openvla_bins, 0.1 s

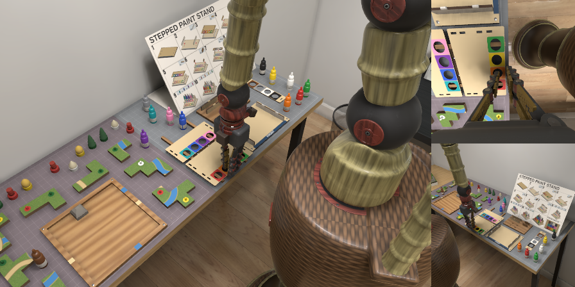R 42 66 1160, -1 69 72, 74 49 -46, 18. Base. Camera 1722, 0 -69 -72

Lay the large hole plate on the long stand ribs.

129 130 130 128 128 128 35 128 128 128
